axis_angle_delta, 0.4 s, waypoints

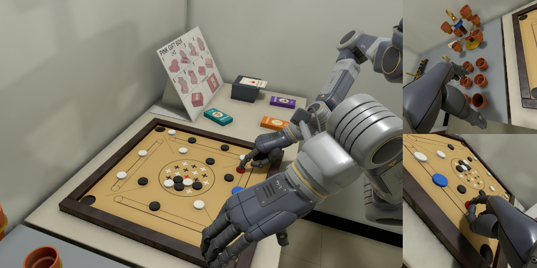R 353 -318 17, 16 -2 -99, 97 -17 16, 0, tips 33 78 95, 29 111 121, 5 41 64, -10 37 59, -22 37 54. L 540 100 227, 0 0 -100, -100 0 0, 96, tips 15 12 123, 21 -106 124, 4 -106 125, -13 -107 122, -28 -104 102. Base. Camera 670 379 614, -15 -83 -54, -99 15 5

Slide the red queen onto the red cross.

right position: 6.4 -0.3 -0.1; rotation: -0.20 0.95 -0.26 0.2; thumb: 0.0 0.1 0.0; index: 0.0 -0.2 0.1; middle: 0.0 0.0 0.1; ring: 0.0 0.0 0.0; little: 0.0 0.0 0.0
left position: 0.0 0.0 0.0; rotation: -0.64 -0.76 -0.05 0.1
base: 0.0 0.0 0.0
